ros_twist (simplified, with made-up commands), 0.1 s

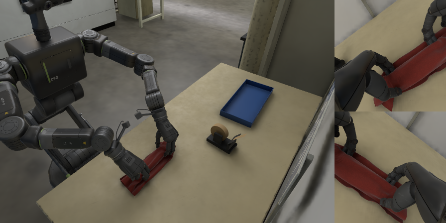R 687 -83 822, -1 18 -98, 99 14 1, 39, tips 16 16 125, 24 70 125, 8 69 127, -10 43 56, -22 42 51. L 688 67 824, -1 -17 -98, -99 14 -1, 38, tips 18 -12 125, 24 -67 126, 7 -65 127, -10 -43 56, -22 -42 51. Base. Camera 1103 -429 1592, -48 60 -64, 78 63 0

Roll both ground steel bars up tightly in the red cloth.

right_twist: {linear: {x: 0.083, y: 0.000, z: 0.000}, angular: {x: -0.01, y: -0.02, z: -0.02}}
right_gripper: {position: 0.024}
right_thumb: {thumb_x: 0.000, thumb_y: 0.000, thumb_z: 0.000}
right_index: {index_x: 0.000, index_y: 0.000, index_z: 0.000}
right_middle: {middle_x: 0.000, middle_y: 0.000, middle_z: 0.000}
right_ring: {ring_x: 0.000, ring_y: 0.000, ring_z: 0.000}
right_little: {little_x: 0.000, little_y: 0.000, little_z: 0.000}
left_twist: {linear: {x: 0.083, y: 0.001, z: -0.002}, angular: {x: 0.00, y: 0.00, z: 0.00}}
left_gripper: {position: 0.024}
left_thumb: {thumb_x: 0.000, thumb_y: 0.000, thumb_z: 0.000}
left_index: {index_x: 0.000, index_y: 0.000, index_z: 0.000}
left_middle: {middle_x: 0.000, middle_y: 0.000, middle_z: 0.000}
left_ring: {ring_x: 0.000, ring_y: 0.000, ring_z: 0.000}
left_little: {little_x: 0.000, little_y: 0.000, little_z: 0.000}
cmd_vel: {linear: {x: 0.000, y: 0.000}, angular: {z: 0.00}}
